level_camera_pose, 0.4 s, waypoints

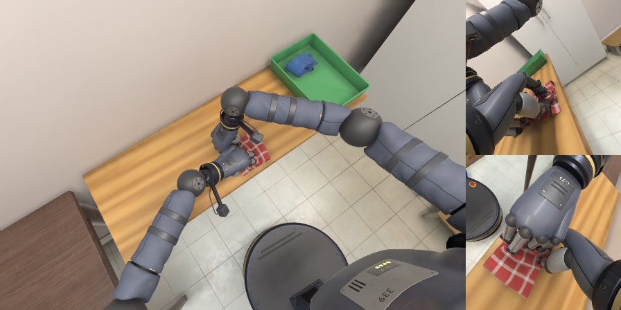R 3 723 293, 36 91 19, -74 40 -55, 3, tips 16 40 122, 24 59 125, 6 59 124, -10 41 60, -22 40 54. L 36 719 230, 30 91 27, -76 40 -51, 3, tips 16 -40 123, 23 -58 124, 7 -57 124, -10 -41 61, -22 -41 54. Base. Camera 751, -1 94 34, 100 1 0
R501681323536591519426540445003t500500500i500500500m500500500r500500500l500500500 L509680308530591527424540449003t500500500i500500500m500500500r500500500l500500500 B500500500

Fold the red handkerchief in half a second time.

R495675319527595514421530446029t499484502i500510500m500510502r500500504l500500504 L500677301523594523425533442029t499515502i500490501m500488502r500501505l501502505
